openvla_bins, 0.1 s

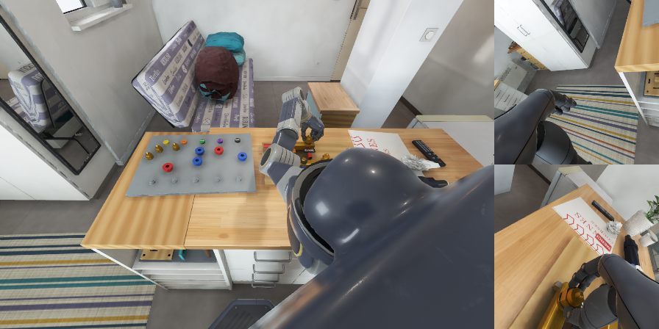R 285 -121 865, 0 67 74, 100 -4 3, 25, tips 14 26 125, 24 66 126, 6 66 125, -10 43 58, -22 41 53. L -508 351 336, 0 67 74, 71 53 -47, 96, tips 15 12 123, 21 -106 124, 4 -106 125, -13 -107 122, -28 -104 102. Base. Head -45 48. Camera 1550, 0 -67 -74

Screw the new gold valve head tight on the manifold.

128 128 128 128 103 101 74 128 126 128 128 129 128 128 129 128 128 128 128 128 128 128 128 128 128 128 128 128 255 128 128 128 128 128 128 128 128 128 128 128 128 128 128 128 128 128 128 128 128
